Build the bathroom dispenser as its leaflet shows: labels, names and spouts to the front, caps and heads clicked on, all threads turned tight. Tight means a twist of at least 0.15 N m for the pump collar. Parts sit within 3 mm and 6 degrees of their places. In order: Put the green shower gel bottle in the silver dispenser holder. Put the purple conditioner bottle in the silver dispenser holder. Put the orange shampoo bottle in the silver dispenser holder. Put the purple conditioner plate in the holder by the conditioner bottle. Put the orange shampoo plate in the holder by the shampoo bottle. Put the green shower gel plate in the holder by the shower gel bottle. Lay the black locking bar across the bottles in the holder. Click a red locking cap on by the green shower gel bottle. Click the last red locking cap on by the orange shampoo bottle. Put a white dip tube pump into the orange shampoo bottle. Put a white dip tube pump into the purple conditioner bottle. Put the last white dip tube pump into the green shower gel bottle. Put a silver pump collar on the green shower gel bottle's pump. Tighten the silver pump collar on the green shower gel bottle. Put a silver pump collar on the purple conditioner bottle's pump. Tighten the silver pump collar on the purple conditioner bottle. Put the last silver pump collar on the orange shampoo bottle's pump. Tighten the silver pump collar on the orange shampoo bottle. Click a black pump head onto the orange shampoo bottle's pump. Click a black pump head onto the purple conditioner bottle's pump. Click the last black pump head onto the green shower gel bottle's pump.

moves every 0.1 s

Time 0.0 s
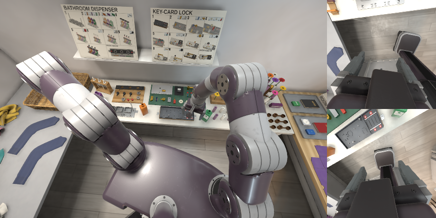C559 R543675345500600501593500464094e549561306 L400676335501600500593499464094e428560312

R501499499 L501499499
B501502501
B502508503
B504515506
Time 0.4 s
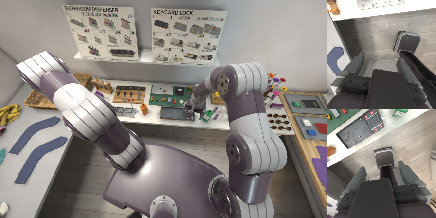C559 R543675346500600501593500464094e548561307 L399676335500600500593499464094e427560313

B506523508
R497500500 L497501500 B508531511
B509539514
B510545517
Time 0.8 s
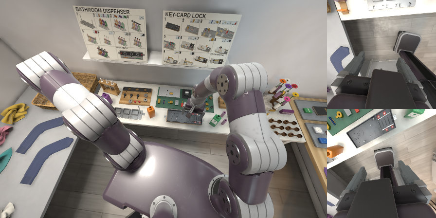C559 R543675345500600500593500464094e550561305 L399676335501600499593499464094e429560312

B512551519
B513555520
B514560522
B515563523
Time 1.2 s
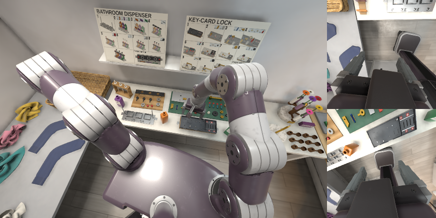C559 R543675345500600500593500464094e551561304 L399676335501600499593499464094e430560311

B515565524
B515565524
B515566524
B516566524
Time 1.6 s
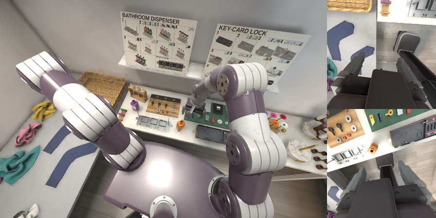C559 R543675345500600500593500464094e552561304 L400676335501600499593499464094e431560311

B515564524
B514560522
B514557521
B513553519
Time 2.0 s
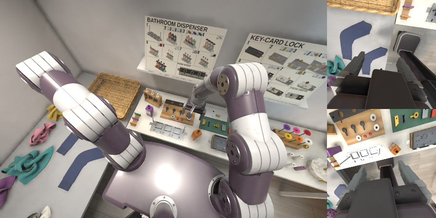C559 R544675345500600500593500464094e552561304 L400677335501600499593499464094e431560310

B511547517
B509541515
B508533513
B507526510
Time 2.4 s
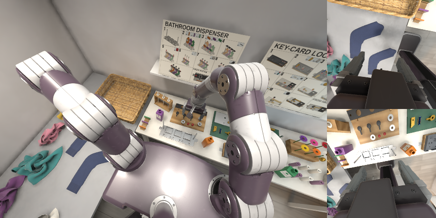C559 R544675345500600500593500464094e552560305 L401677334501600499593499464094e431560311

B505518507
B503511504
hold
hold
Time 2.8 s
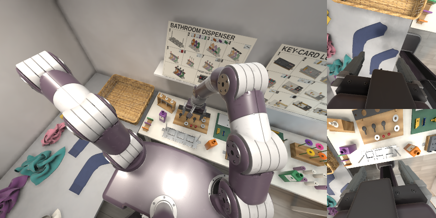C559 R544675345500600500593500464094e550560306 L400676334501600499593499464094e429560311

hold
hold
hold
hold
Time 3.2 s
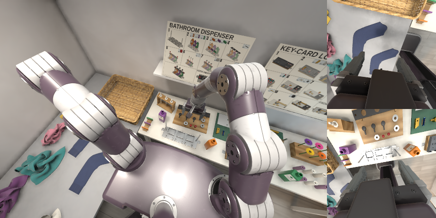C559 R543675345500600500593500464094e549561307 L399676335501600499593499464094e428560312

R500502499 L500502499
R501507498e500508500 L501506498e500508500
R502513498e500515499 L502513498e500515500
R501519498e500520499 L502519498e500521500
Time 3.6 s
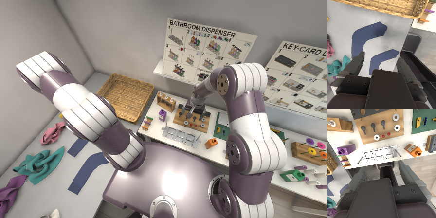C559 R543675345500600500593500464094e549560307 L400677335501600499593499464094e428559312

R501523499e499523502 L501523499e498524501
R500526499e499525503 L500526499e497525502
R500523499e499523501 L500523499e498524501
R500521499e500522500 L500520499e500522500
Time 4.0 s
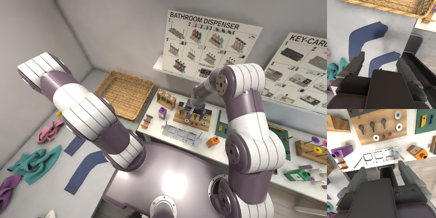C559 R543677345500600500593500464094e549561307 L400678335501600499593499464094e427560313

R501520499e500521500 L501519498e500521499
R501521499e500522500 L501521498e499522500
R501521499e500522500 L501521499e499522500
R501521499e500522500 L500521499e500522500
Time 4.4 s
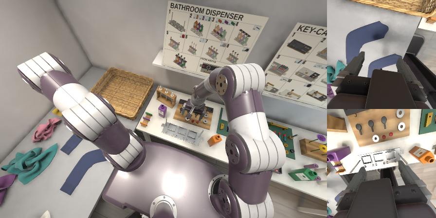C559 R543677345500600500593500464094e549561307 L400678335501600499593499464094e427560313

R500520499e500521500 L500520499e500522500
R500520499e499521500 L501520499e500521500
R501519498e500520500 L501519499e500521500
R501519498e500520499 L501518498e500520500
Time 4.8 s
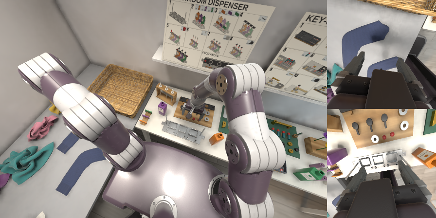C559 R543677345500600500593500464094e549561307 L400678335501600499593499464094e427560313

R501519499e500521500 L500518499e500520500
R500520499e499521500 L500520499e500522500
R500520499e499521500 L501520499e500522500
R500517499e500519498 L501516499e501518499
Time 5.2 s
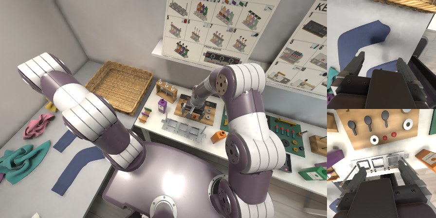C559 R543677345500600500593500464094e549561307 L400678335501600499593499464094e427560313

R501511499e500514497 L500511499e502514498
R501504499
L501500498
hold
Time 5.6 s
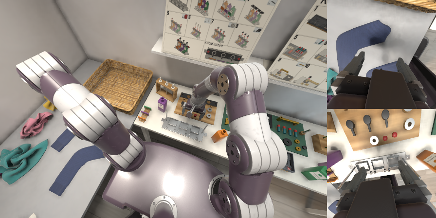C559 R543675345500600500593500464094e549561307 L400676335501600499593499464094e428560312

hold
hold
R501491498500500500478
R503482497
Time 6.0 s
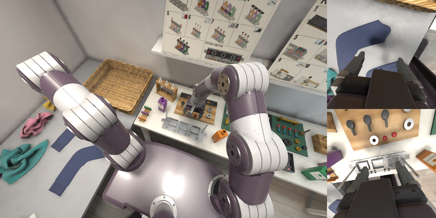C559 R544673345500600500593500464072e549560306 L400677335501600499593499464094e428560312

R513473493501501500500
R525471487502503499500
R538478480502505499500
R547490476503506499500
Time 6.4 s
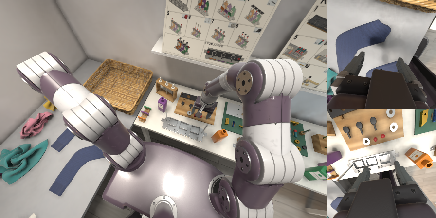C559 R555663340501600503592501460072e555551298 L400677335501600499593499464094e428560312

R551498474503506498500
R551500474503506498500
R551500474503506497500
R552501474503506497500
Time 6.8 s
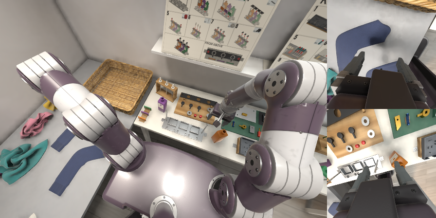C559 R576664330504600508588501452072e566547292 L400677335501600499593499464094e428560312

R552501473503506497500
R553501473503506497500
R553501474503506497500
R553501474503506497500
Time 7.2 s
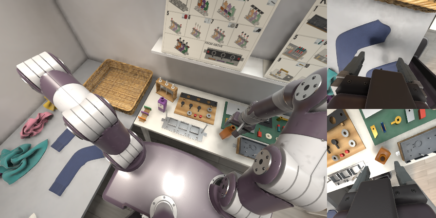C559 R597664319507599513583501445072e577546286 L399677335501600499593499464094e427560312

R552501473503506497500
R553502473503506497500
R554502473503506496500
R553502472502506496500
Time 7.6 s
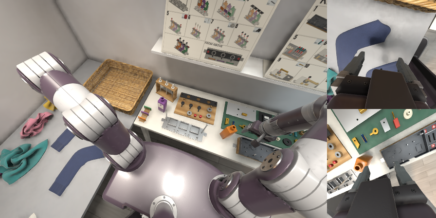C559 R619665310512598517579501438072e588547278 L399676335501600499593499464094e427560312

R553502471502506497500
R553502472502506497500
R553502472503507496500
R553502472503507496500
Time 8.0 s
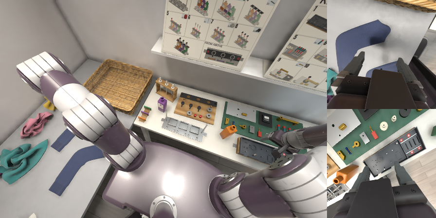C559 R640665299516597520573502432072e598551270 L399676335501600499593499464094e427560312

R552502473502506496500
R552502473502506496500
R553502473502507496500
R552502473502507496500
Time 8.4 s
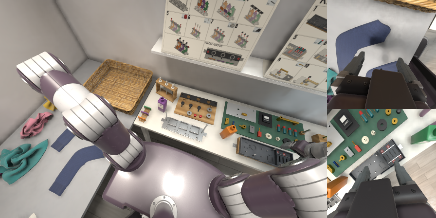C559 R662666288522595521567501425072e607556263 L399676335501600499593499464094e427560313

R552502473502506496500
R553501473502506496500
R553501473502506496500
R552501474502506496500
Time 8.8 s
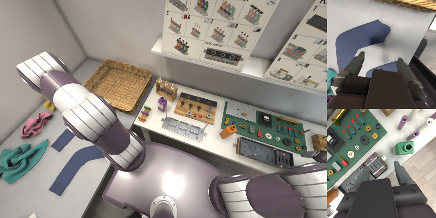C559 R683666278528593522560501420072e617564257 L399676335501600499593499464094e427560313

R549501475502506496500
R544501477502506496500
R533501483
R523500488501503498500
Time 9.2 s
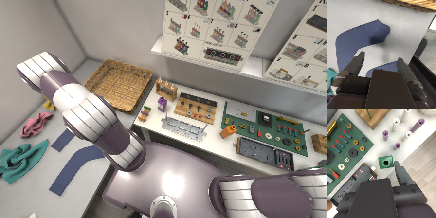C559 R699667270532592523555501417072e624573252 L399676335501600499593499464094e427560313

R512499494
hold
hold
R499499500500500499500
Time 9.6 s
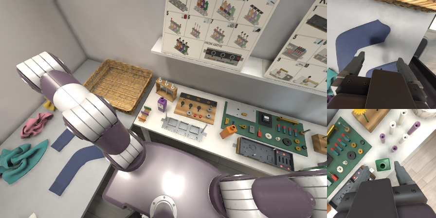C559 R701667269533592522554501416072e626575251 L399676335501600499593499464094e427560313

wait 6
R499499499
hold
hold
hold
R501506500
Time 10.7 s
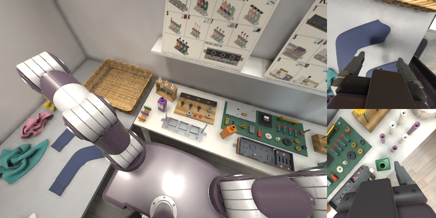C559 R701667269534591522554501416072e626574251 L399676335501600499593499464094e427560313

R502514499500500499500
R502520499
R502521498
R500517499
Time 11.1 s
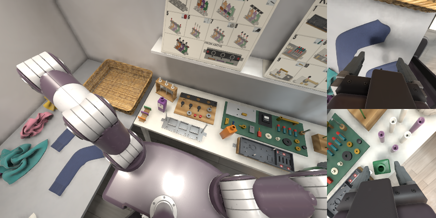C559 R702675269534591522554500416072e628580251 L399676335501600499593499464094e427560313

R499512499
R499505500
hold
hold
R500499500500500500466
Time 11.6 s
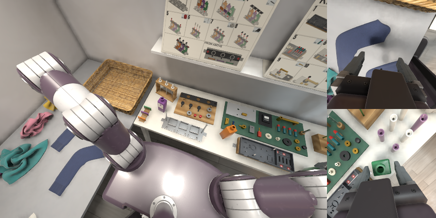C559 R702678269535591523554500416072e629582251 L399676335501600499593499464094e427560313

hold
hold
hold
hold
hold
